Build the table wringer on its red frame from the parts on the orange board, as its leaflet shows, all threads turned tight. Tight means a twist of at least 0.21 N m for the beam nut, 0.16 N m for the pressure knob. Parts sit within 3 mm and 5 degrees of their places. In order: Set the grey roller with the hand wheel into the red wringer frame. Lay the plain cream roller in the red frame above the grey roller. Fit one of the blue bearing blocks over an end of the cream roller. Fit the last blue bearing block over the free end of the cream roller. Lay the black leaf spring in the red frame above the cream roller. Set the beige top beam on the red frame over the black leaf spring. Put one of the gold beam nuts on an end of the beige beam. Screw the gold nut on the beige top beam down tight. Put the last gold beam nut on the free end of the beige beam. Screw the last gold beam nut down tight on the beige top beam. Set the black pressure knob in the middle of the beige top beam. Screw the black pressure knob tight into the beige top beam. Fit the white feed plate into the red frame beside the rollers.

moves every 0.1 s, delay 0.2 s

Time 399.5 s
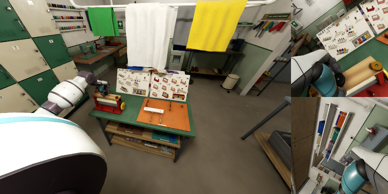C539 R661587208525485596597497475119t521486652i530630654m506630655e532632104 L406641434499600499484499401044t521474653i530409655m506409655e362605304 E537539

L501500502501448501500t500495500i500506500m500505500
L501500502501446501500m500505500
L501500502501454501500t500499500i500501500m500501500
L500500501500468502500t500495499i499505499m500501499
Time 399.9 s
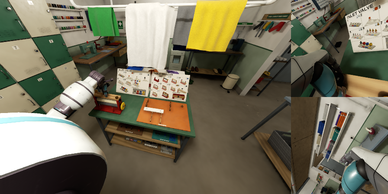C539 R661587208525485596597497475119t521486652i530630654m506630655e532633105 L406641435500600500552499414039t522471653i530412655m506412655e369611309 E537539

L500499500500493502500t502486497i499509498m500503499
L500499500500516501500t502480495i499513497m500505498
L499499499500536501500
L499499499500548500500i500513497m501506499
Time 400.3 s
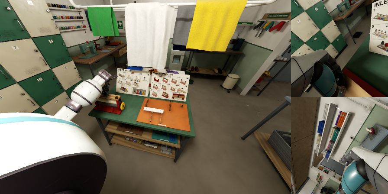C539 R661587208525485596597497475119t521486652i530630654m506630655e532632104 L406641435499600500571501430034t521469653i530415655m505415654e375614315 E537539

L499499499500552500500t501483496m501505499
L499499499500551499500t501484497i500512497
L499499499500548499500t501485497m500504499
L499499499500545498500t501487497i499510498
